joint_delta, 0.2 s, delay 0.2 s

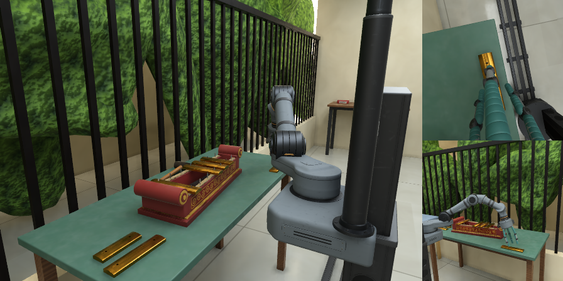R joints 39 28 52 65 -25 52 -14, 370 -632 59, 0 -34 -94, -86 -48 17, 65. Torso joints 629. Base. Camera -95 873 526, 50 -83 -24, -86 -51 -1

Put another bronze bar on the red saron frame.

R500495546483503469516475 B500500500
